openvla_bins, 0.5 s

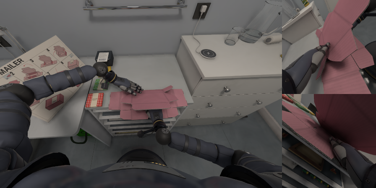R 61 123 681, -6 16 99, -13 -98 15, 28, tips 55 104 74, 27 142 98, 5 152 103, -17 143 99, -40 123 85. L -95 8 663, 1 69 73, -98 14 -12, 28, tips 59 -102 75, 25 -138 103, 4 -154 102, -18 -145 98, -39 -121 88. Base. Camera 1355, 0 -57 -82

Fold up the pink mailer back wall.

127 121 123 140 126 129 26 128 128 128 128 128 129 128 129 128 129 129 127 128 128 128 137 97 142 154 154 86 51 127 127 127 130 122 125 128 128 128 128 128 128 128 128 128 128 128 128
